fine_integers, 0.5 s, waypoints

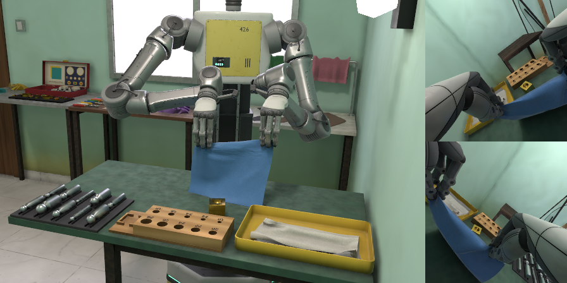R 565 -101 944, 22 -4 -97, 96 -17 22, 0, tips 17 40 135, 24 53 135, 6 55 136, -11 52 131. L 612 73 966, 22 -6 -97, -94 27 -23, 0, tips 17 -41 135, 25 -54 136, 7 -53 136, -11 -51 132. Base. Camera 1780 -116 1303, -96 3 -28, 2 100 2
56516,-10089,94391,22703,19009,2173,0,1677,4041,13526,2442,5337,13547,603,5495,13635,-1121,5153,13148,61167,7313,96642,-17977,23940,-2758,0,1682,-4077,13535,2457,-5378,13561,727,-5346,13641,-1126,-5147,13168,0,0,0

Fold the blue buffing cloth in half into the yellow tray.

60308,-5813,97953,22151,18520,2912,48,1873,6034,12856,2280,4485,13190,661,4791,13314,-1122,5196,13142,65291,11554,100638,-17788,23247,-3673,59,1881,-5967,12833,2224,-4371,13209,631,-4665,13298,-1127,-5216,13166,-5,5,1
